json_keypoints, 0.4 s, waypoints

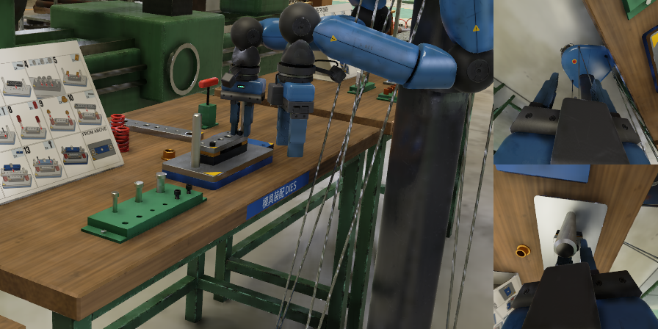R 243 -214 85, 0 0 -100, -83 56 0, 20. L 284 136 154, 0 0 -100, -14 -99 0, 65. Base. Camera 863 1323 529, -37 -88 -30, -93 36 7
{"right": {"points": [243.4, -213.8, 204.8, 259.7, -225.3, 84.8, 226.8, -202.9, 84.8]}, "left": {"points": [284.6, 136.1, 273.7, 278.1, 93.9, 153.8, 290.4, 177.8, 153.5]}, "base": [0.0, 0.0, 0.000]}

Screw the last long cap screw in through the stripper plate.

{"right": {"points": [243.6, -214.5, 204.7, 262.0, -207.2, 84.6, 224.7, -221.2, 84.7]}, "left": {"points": [284.6, 136.2, 273.6, 278.2, 94.0, 153.7, 290.4, 177.9, 153.5]}, "base": [0.0, -0.1, 0.000]}
